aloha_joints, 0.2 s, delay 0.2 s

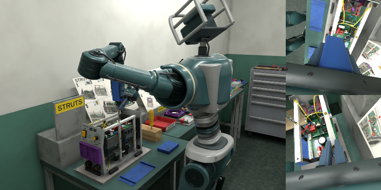R joints 81 27 -91 97 -80 39 -25, 466 77 1060, 7 76 -65, 100 -8 0, 8. L joints 121 53 -99 120 -66 94 -22, 363 195 1186, 0 -1 -100, 100 3 0, 42. Torso joints 487. Base. Camera -421 1026 1480, 59 -77 -26, -80 -60 -2
[2.103, 0.921, -1.730, 2.088, -1.159, 1.637, -0.384, 0.38, 1.411, 0.480, -1.580, 1.690, -1.393, 0.682, -0.438, 0.07, 0.487, 0.000, 0.000, 0.000]

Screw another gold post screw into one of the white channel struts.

[2.088, 0.927, -1.739, 2.097, -1.175, 1.621, -0.399, 0.29, 1.405, 0.477, -1.581, 1.683, -1.393, 0.680, -0.445, 0.00, 0.486, 0.000, 0.000, 0.000]
